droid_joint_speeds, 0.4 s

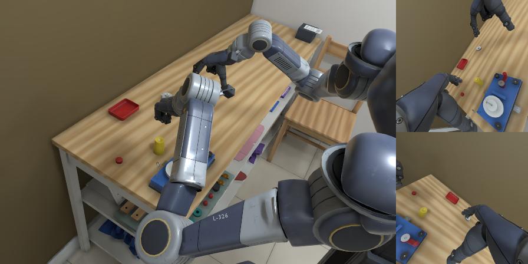R joints 64 55 -66 115 40 -92 33, 479 -271 266, 0 0 -100, 100 -8 0, 96, tips 15 -12 123, 23 106 124, 6 106 125, -10 40 66, -21 39 60. L joints 17 56 -65 101 38 -85 29, 477 -32 245, 0 0 -100, -82 58 0, 96, tips 15 12 123, 23 -106 124, 6 -106 126, -10 -41 66, -21 -39 59. Torso joints 662. Base. Camera 212 556 820, 24 -71 -66, -89 -43 15

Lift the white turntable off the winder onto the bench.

[0.00, 0.00, 0.00, 0.00, 0.00, 0.00, 0.00, 0.00, 0.000, 0.000, 0.000, 0.000, 0.000, 0.000, 0.000, 0.000, 0.000, 0.000, 0.000, 0.000, 0.000, 0.000, 0.000, 0.02, -0.15, -0.11, -0.02, -0.15, 0.12, 0.00, 0.19, 0.001, -0.043, 0.003, 0.000, 0.030, 0.003, 0.000, 0.030, 0.000, 0.000, 0.000, 0.000, 0.000, 0.000, 0.000, 0.000, 0.000, 0.000, 0.000]
